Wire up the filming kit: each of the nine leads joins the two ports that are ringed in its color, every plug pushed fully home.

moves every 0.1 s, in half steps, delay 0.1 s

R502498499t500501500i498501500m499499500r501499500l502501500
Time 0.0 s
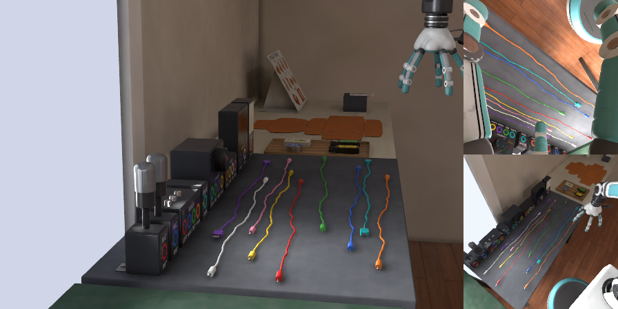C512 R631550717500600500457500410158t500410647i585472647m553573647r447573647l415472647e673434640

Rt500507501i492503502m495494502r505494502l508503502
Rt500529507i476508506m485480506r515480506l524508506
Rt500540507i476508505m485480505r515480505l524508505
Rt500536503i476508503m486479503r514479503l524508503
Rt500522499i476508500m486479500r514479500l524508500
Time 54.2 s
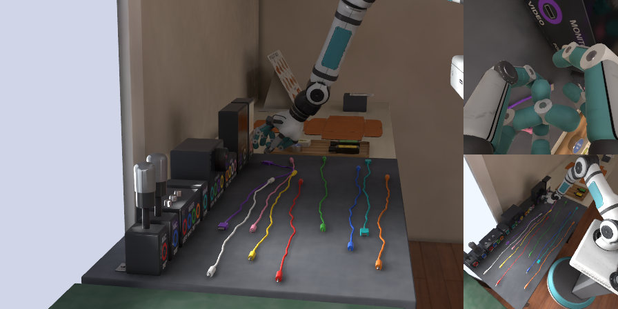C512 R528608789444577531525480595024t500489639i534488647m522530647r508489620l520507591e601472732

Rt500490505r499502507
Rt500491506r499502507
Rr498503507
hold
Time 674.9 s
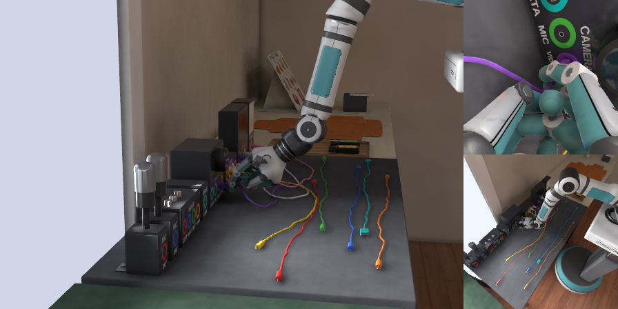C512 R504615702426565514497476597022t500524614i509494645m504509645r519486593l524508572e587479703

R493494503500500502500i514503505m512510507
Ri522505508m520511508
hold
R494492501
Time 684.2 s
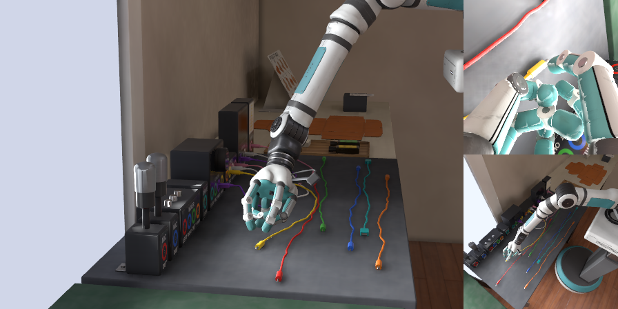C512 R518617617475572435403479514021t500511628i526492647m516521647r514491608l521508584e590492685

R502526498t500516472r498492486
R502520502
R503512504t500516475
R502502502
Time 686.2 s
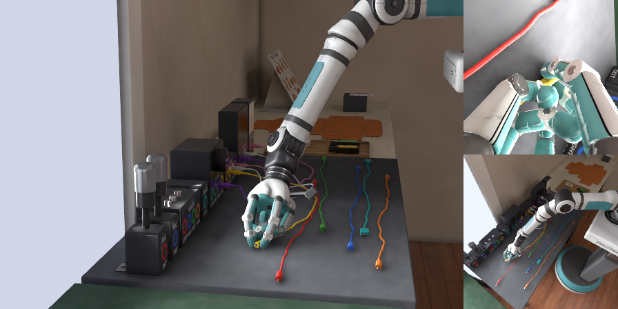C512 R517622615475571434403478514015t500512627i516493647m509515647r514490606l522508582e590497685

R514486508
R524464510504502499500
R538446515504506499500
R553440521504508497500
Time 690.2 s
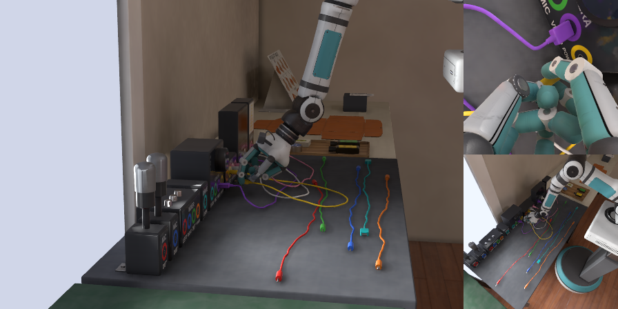C512 R510613710438577489493509599016t500513626i516493646m509514646r514490605l522508581e587470719

hold
hold
hold
R495500505499498496500
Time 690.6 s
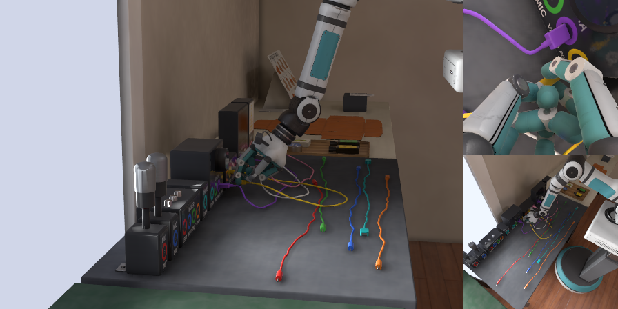C512 R510613710438577489494508599016t500513627i516493646m509514646r515490605l522508581e587470719

R487500507499498494500
R485500509499498494500
R485500509499498494500
R487500509
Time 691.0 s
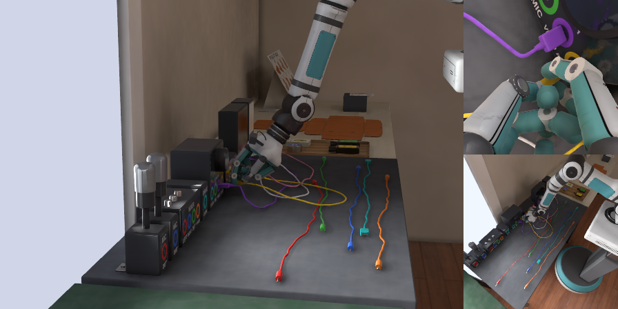C512 R507614711442580488492510599016t500514626i516493646m509514646r515490605l522508581e587471721

R489498504500500498500
R492496501
R494496503
R494498503
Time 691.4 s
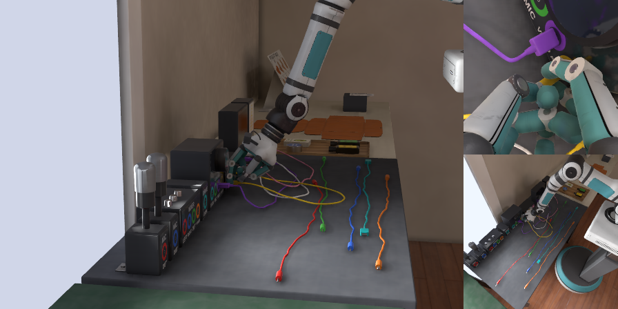C512 R505614712442581488492510599016t500513626i516493646m509514646r515490605l522508581e586472721

R494498503
hold
hold
R496496501
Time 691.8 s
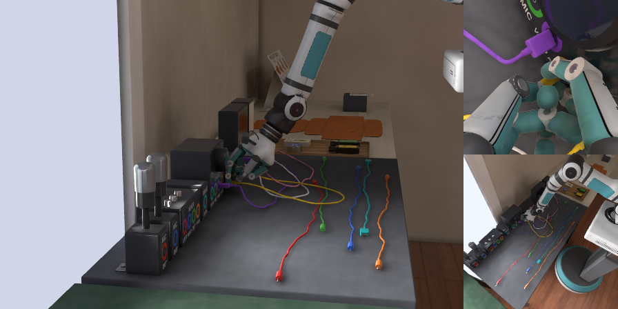C512 R504614712442581488492510599016t500514626i515493646m509514646r515490605l522508581e586472721

R492494501
R491494504
R491494504
hold
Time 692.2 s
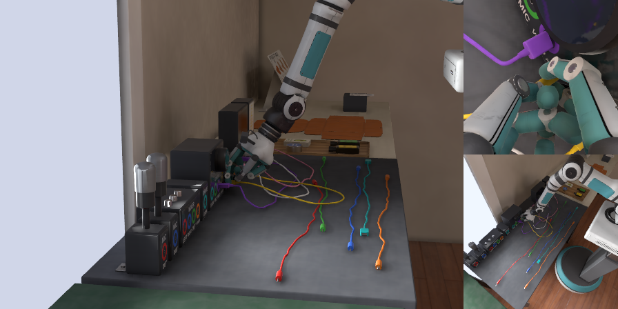C512 R503614712443581488492510599015t500514625i514492645m506512644r515489604l522508581e586472722

R493496503
hold
R494496503
hold
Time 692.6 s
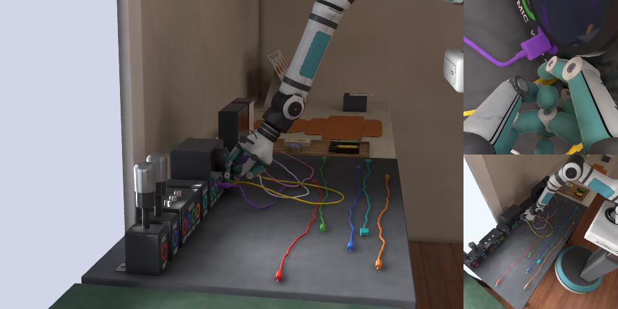C512 R502614712443581488492510599014t500514626i513491645m505511644r515489604l522508581e586473722

hold
R494496503501500504500
R491494504
R491492504501502506500
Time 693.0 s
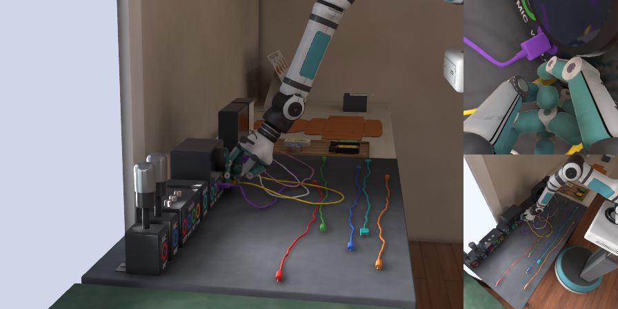C512 R502614712442580488492509599014t500514625i513491645m505511643r515489604l522508581e586473722

R489492506i504506502m507503504
R491494506499502504500i507511503m512505506
Ri507515503m515504506
Ri506515502m517503505
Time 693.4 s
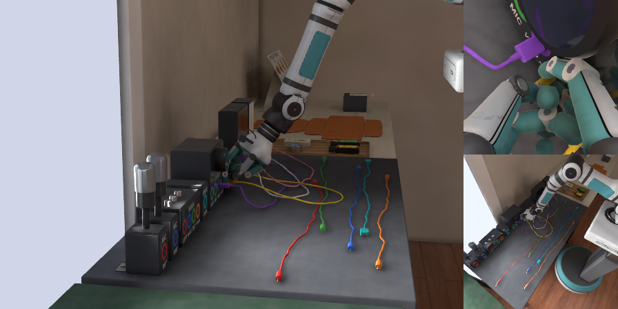C512 R501613713440579488493509599017t500514626i514492646m508515647r515489604l522508581e586473722

Ri506516502m516500504
Ri506516500m515496501
Ri503511499m507494499
R491496504i502500497m496492494
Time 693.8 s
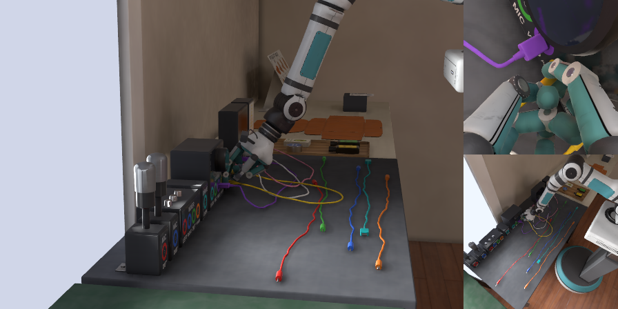C512 R502613713440579488493509599019t500514626i516494648m511517649r515489604l522508581e586473721

R496496501i504500498m496491494
R502498498i505502498m497489493
R506498497i505507499m499489494
Ri504510500m500489495
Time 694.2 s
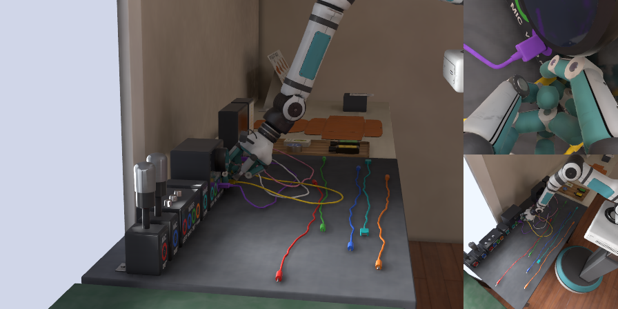C512 R502613713439579489493509599016t500514625i517491645m508513645r515489604l522508580e586473721

Ri502514501m501490497
Ri497518500m502491499
hold
R500498502
